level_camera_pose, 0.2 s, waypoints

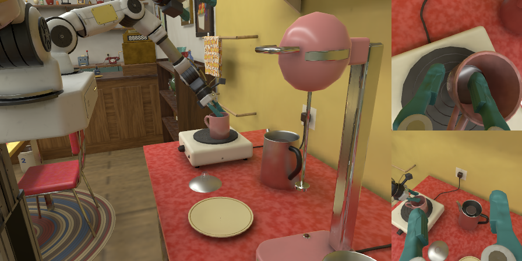R 8 -58 718, 69 35 64, 73 -29 -62, 72. L 85 301 1068, 60 77 -23, -36 0 -93, 28. Camera 1326, -2 32 95, 100 5 0
R502485430569535564573471438072 L521575517560577477464500407028

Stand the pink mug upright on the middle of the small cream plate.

L522578517560577477465500406028
